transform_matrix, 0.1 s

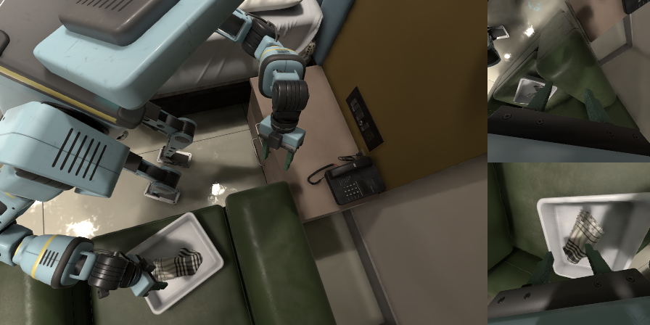R 244 -456 157, 36 -5 -93, -80 50 -34, 60. L 511 -65 354, 10 -43 -90, 90 -34 26, 60. Camera 434 -341 1049, -2 33 -94, 97 23 6
right matrix: -0.483 -0.799 0.358 0.244 -0.865 0.499 -0.053 -0.456 -0.136 -0.335 -0.932 0.157; gripper: 0.060
left matrix: 0.415 0.905 0.098 0.511 0.838 -0.338 -0.429 -0.065 -0.355 0.260 -0.898 0.354; gripper: 0.060

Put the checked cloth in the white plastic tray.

right matrix: -0.482 -0.800 0.358 0.241 -0.865 0.499 -0.053 -0.459 -0.136 -0.335 -0.932 0.177
left matrix: 0.414 0.905 0.098 0.511 0.838 -0.337 -0.430 -0.065 -0.356 0.260 -0.898 0.354
